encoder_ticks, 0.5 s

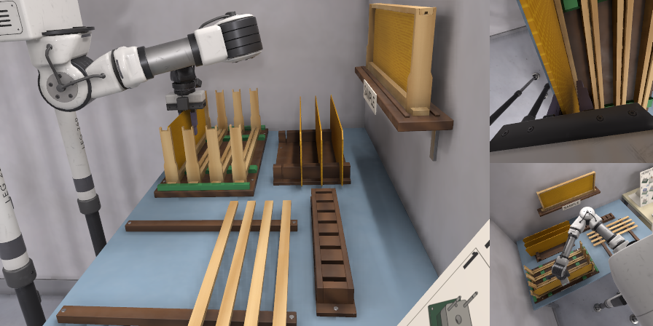R joints -8 100 -96 125 95 -79 42, 374 369 98, 0 0 -100, 100 0 0, 21. Torso joints 647. Base. Camera 714 -818 458, -14 92 -36, 99 12 -7
1956,3185,955,3474,3126,1144,2530,21,647,0,0,2048

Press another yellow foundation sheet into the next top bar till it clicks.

1965,3211,1005,3471,3176,1118,2520,21,647,0,0,2048
